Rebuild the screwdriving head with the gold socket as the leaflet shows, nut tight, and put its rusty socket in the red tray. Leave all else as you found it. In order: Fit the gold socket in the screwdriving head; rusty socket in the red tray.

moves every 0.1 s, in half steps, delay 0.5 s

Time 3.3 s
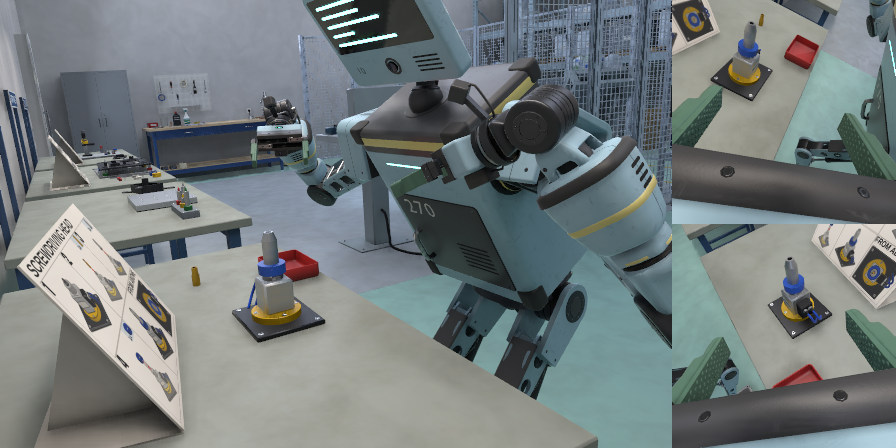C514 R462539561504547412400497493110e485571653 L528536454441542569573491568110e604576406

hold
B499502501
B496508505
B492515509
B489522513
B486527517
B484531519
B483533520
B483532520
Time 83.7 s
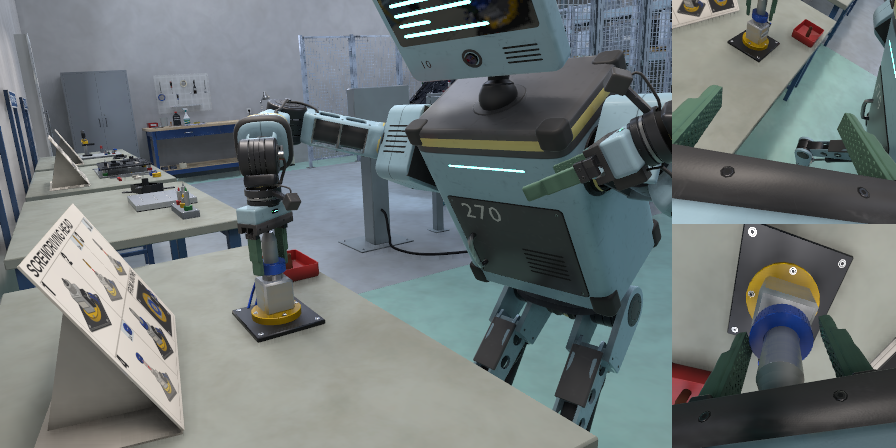C514 R460583495500600500447500415064e466517572 L567536433433542561564491576110e649576395

R500500500500500500460
R500500500500500500460
R500500500500500500460
R500500498500500500490
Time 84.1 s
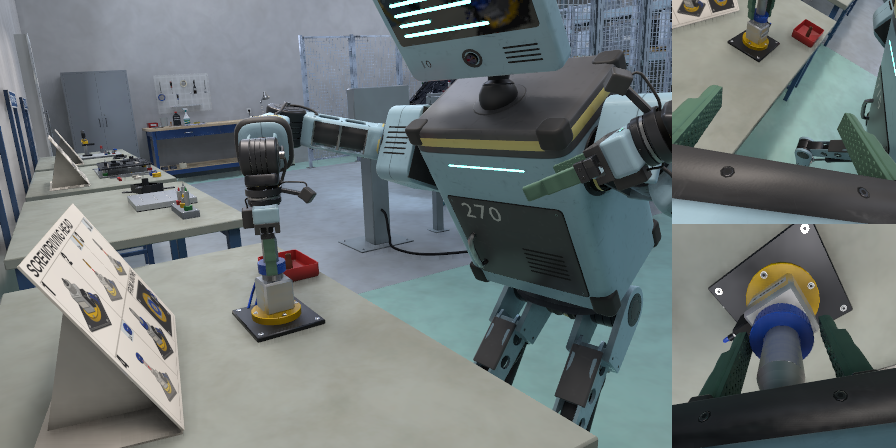C514 R460583495500600500516500401064e465519572 L567536433433542561564491576110e649576395

R500500498500508500490
R500500498500548500490
R501500496500588500500e501494496
R501500496500608500500
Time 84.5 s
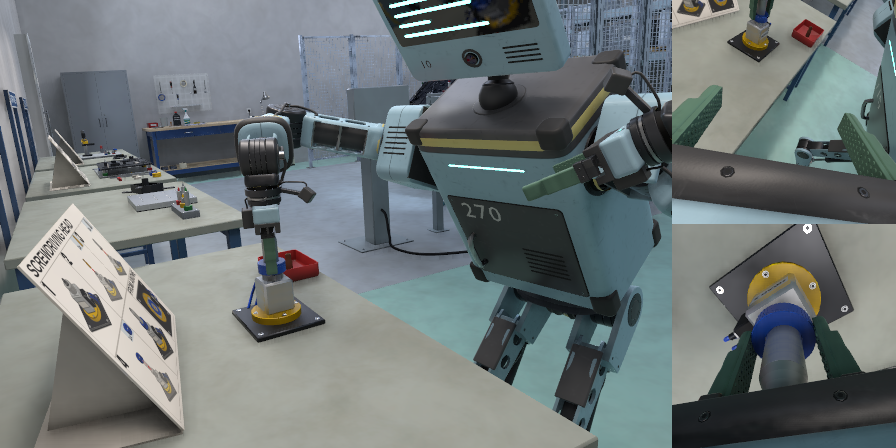C514 R460583496500600500516500401052e465519572 L567536433433542561564492576110e649576395

R501500496500614500500
R501500496500614500500e502490499
R499500496500614500500
R499500496502614500500e501492494
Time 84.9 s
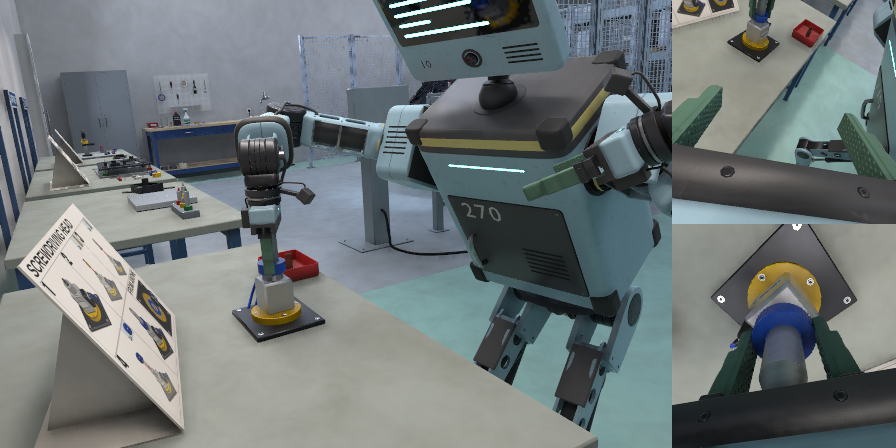C514 R460583496500600500493500400052e465518572 L567536433433542561564491576110e649576395

R499500496502614500500
R499500496500614500500
R499500496500612500500e503490497
R499500496500612500500
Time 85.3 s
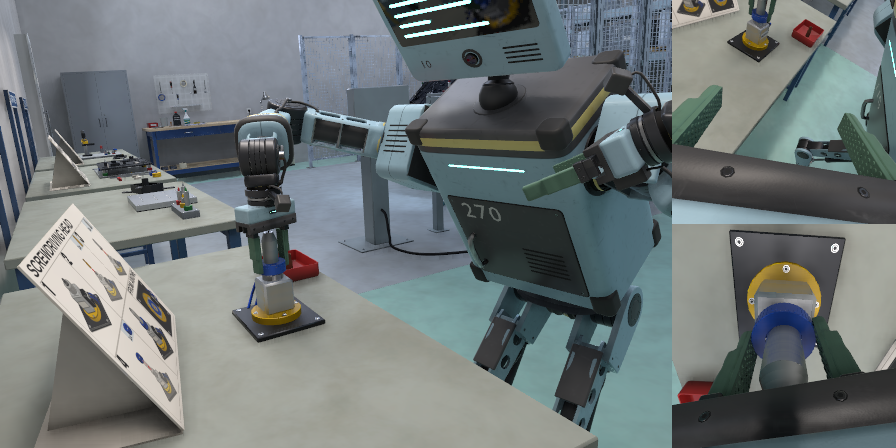C514 R460583496500600500422500438052e466516572 L567536433433542561564492576110e649576395

R497500495500614502500
R497500495500614502500e503488495
R497500495500614502500
R497500495501616502500
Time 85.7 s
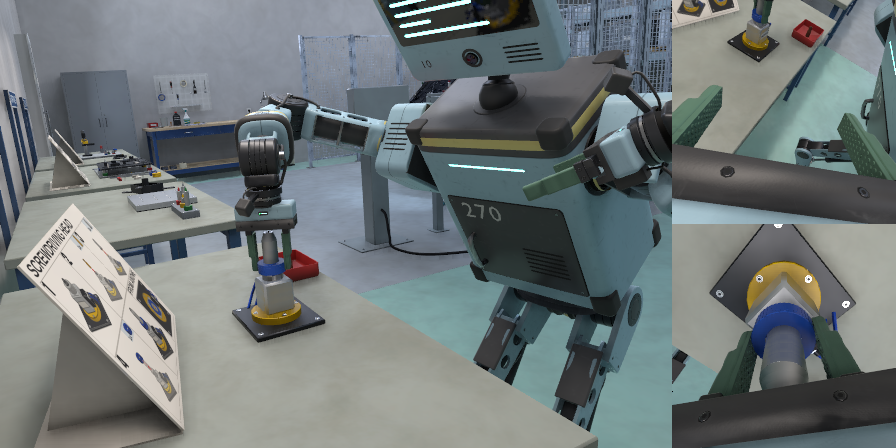C514 R460583496500600501401500516052e467514571 L567536433433542561564492576110e649576395

R497500495501614502500e505484495
R497500495501614502500
R497500497501614502500
R497500497501614502500e506482491
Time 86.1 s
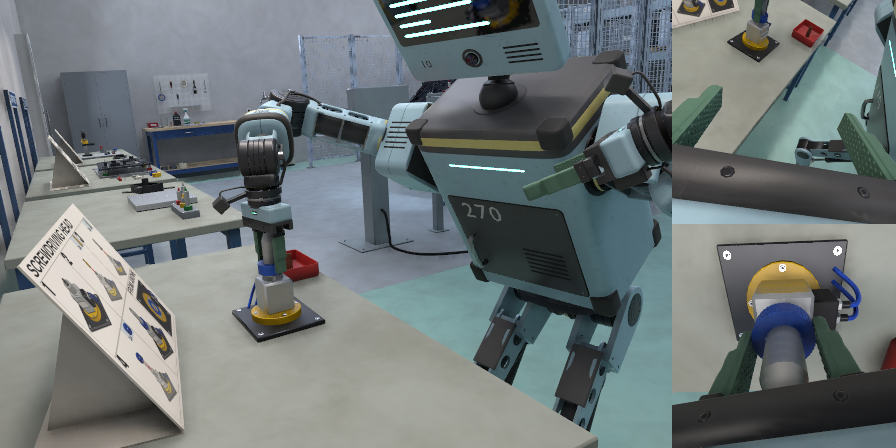C514 R460583496501600500446500584052e467511571 L568536433433542561564492576110e649576395

R497500497501614502500
R497500497502614500500
R499498498502606500500e507482487
R499498498502568500500
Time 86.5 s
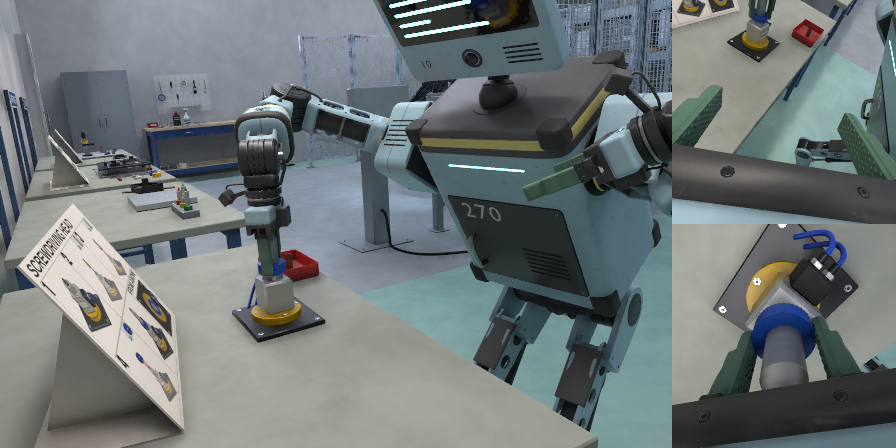C514 R460583496501600499526500597052e468508570 L567536433433542561564492576110e649576395

hold
hold
hold
R499498498502502500512
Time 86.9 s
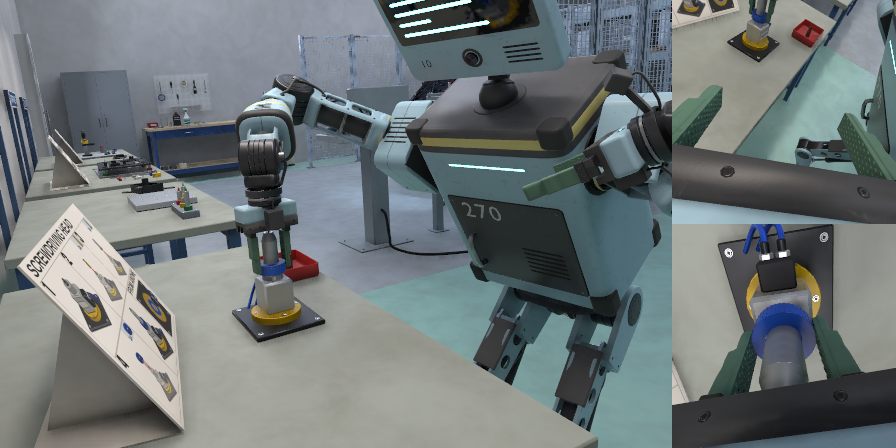C514 R460583496500600499589500546052e470504569 L567536433433542561564492576110e649576395

hold
hold
R500500500500500498500
R500502500500476498500
R500502500500436500500
